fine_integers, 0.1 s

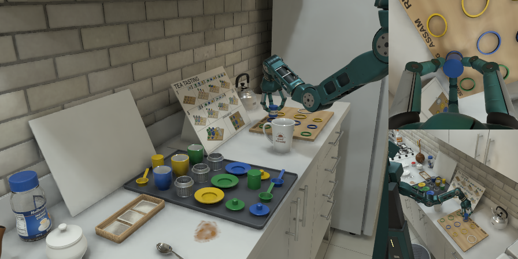R 109 -605 82, -18 -12 -98, 28 95 -17, 37, tips 0 -27 152, 24 14 153, -22 13 152. Base. Camera 899 746 539, -27 -90 -34, -95 30 -5
10939,-60541,8231,-4416,-29357,2192,3664,0,-2727,15238,2360,1363,15251,-2195,1267,15224,0,0,0

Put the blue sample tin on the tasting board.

10954,-60563,8111,-4447,-29477,2193,2135,0,-1705,14848,1249,456,14746,-1070,653,14717,26,0,4
